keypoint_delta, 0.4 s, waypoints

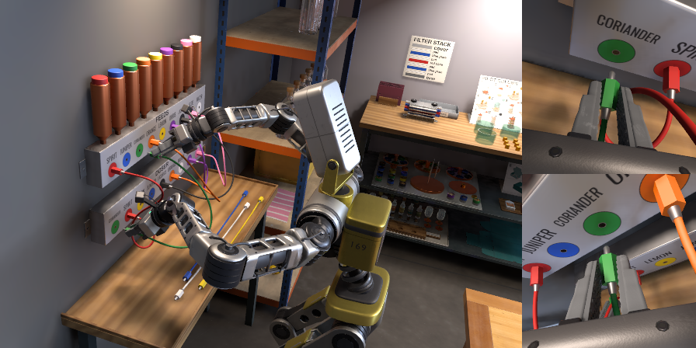R -246 657 1339, -83 56 -7, 27 50 82, 17. L -294 845 1198, -70 64 31, 30 -12 94, 17. Base. Camera 1038, 4 46 89, 100 -10 0

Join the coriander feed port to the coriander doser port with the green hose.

R494500503505509514496492486 L494499503495502484506498516 B500500500
